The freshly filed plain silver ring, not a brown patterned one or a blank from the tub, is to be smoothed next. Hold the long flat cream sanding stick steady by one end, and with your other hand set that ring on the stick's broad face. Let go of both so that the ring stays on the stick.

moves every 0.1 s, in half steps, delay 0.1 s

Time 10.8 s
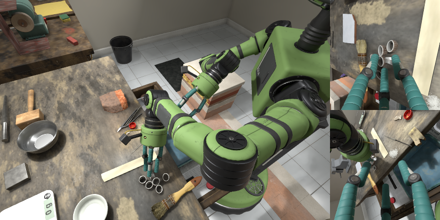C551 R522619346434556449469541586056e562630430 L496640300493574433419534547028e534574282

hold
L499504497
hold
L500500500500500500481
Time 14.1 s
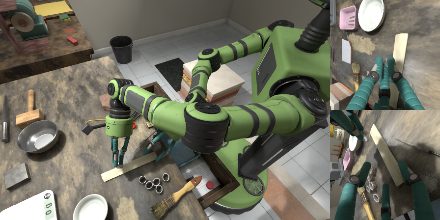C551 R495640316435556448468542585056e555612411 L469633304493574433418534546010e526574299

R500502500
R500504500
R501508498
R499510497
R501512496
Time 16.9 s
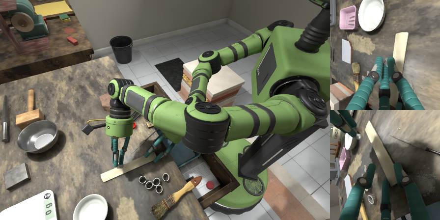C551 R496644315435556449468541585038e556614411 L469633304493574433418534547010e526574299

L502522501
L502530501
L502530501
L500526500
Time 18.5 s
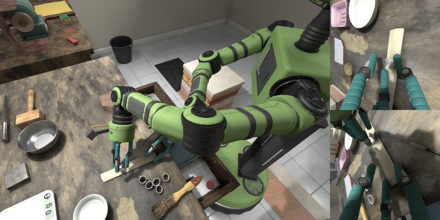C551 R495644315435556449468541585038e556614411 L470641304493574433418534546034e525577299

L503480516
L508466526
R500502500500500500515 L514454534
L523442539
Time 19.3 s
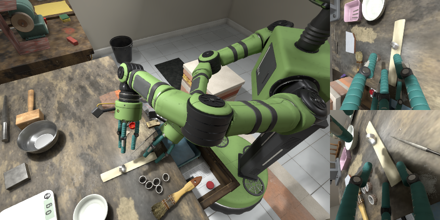C551 R495644315435556448468541585052e556614411 L477624314492574433418533547034e526570301

R502498501 L540446518e518446502
R510492508 L527468509e513468500
R518484515 L511486504501500498500e506484500
R530472525
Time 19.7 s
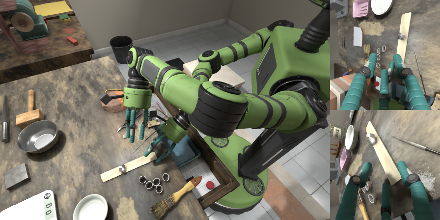C551 R496644316435556449468541585053e556614411 L483615317492574433418533547034e530561301

R538460530
R548448539 L500500500
R556440546
R559434550
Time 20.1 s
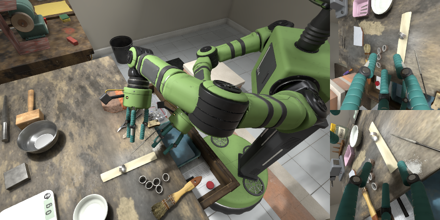C551 R504636322435556449468541585053e554613418 L484615317492574434419534547034e530560301

R559434550
R551438543
R544450534e492474529
R527468520
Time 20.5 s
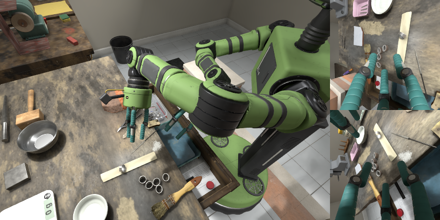C551 R514624331435556449468541585053e553610427 L484615317492574434418534547034e530560300

hold
R502496501
hold
hold
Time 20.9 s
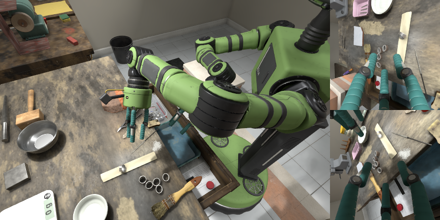C551 R516622332435556449468541585053e552608429 L484615317492574434418534547034e530560301

hold
hold
hold
hold
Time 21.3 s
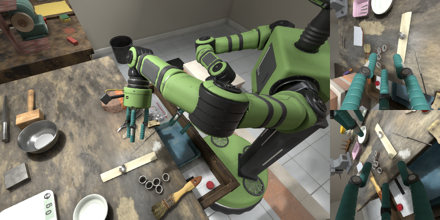C551 R516622332435556449468541585053e552608429 L484615317492574434418534547034e530560301

hold
hold
hold
hold
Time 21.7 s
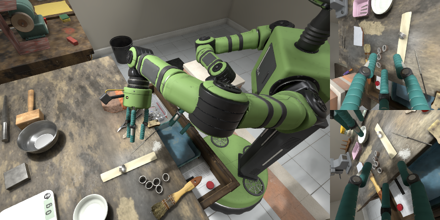C551 R516622332435556449468541585053e552608429 L484615317492574434418534547034e530560301

done
